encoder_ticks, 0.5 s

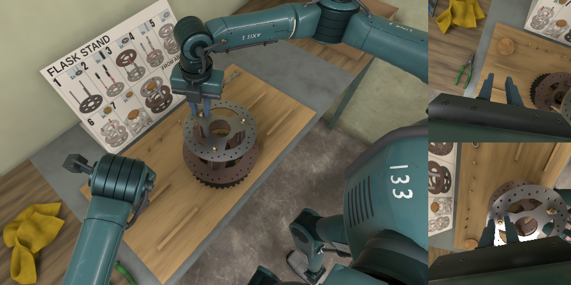R joints 85 10 -81 74 -97 96 123, 509 -2 196, 0 0 -100, -86 -51 -1, 21. L joints 81 64 -80 121 -111 84 61, 459 269 204, 36 4 -93, 8 -100 -1, 26. Torso joints 423. Base. Camera 186 280 724, 38 -37 -85, -74 -67 -3
3015,2158,1123,2892,944,3138,3452,21,2974,2777,1138,3422,788,3004,2745,26,423,0,0,2048

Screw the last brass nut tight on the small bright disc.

3030,2159,1100,2889,965,3124,2719,21,2974,2777,1138,3422,788,3004,2745,26,423,0,0,2048
